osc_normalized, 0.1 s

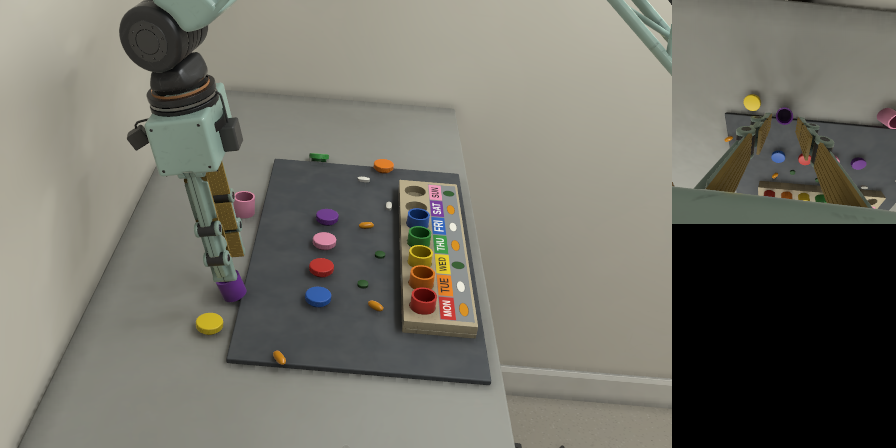R 776 182 80, -19 -12 -97, 51 -86 0, 50. Base. Camera 103 904 766, 47 -70 -54, -80 -59 7

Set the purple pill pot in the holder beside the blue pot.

[0.000, 0.000, -0.038, 0.000, 0.000, 0.007, 0.43, 0.000, 0.000, 0.000]
